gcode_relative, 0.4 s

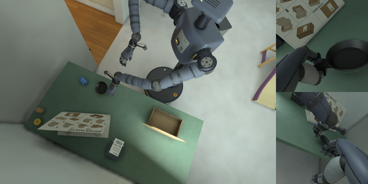R 492 -91 961, 14 10 -98, 81 56 17, 60, tips 15 9 124, 22 84 125, 4 84 125, -13 84 122, -27 87 109. L 710 71 825, 12 -12 -99, -73 -69 0, 0, tips 18 -46 120, 24 -56 124, 7 -47 121, -10 -40 59, -21 -40 53. Base. Camera 634 453 1981, -14 -25 -96, -95 32 5

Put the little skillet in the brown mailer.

T1 G91 G1 X0.0 Y0.0 Z0.0 A0.0 B0.0 C0.0 S59.7
T2 G91 G1 X-0.2 Y0.1 Z26.2
T2 M100 (index) 0.4 -0.5 0.8
T2 M100 (middle) -0.4 2.8 -0.8
T2 M100 (ring) -0.1 -0.9 -0.8
T2 M100 (little) -0.5 -1.6 -1.0
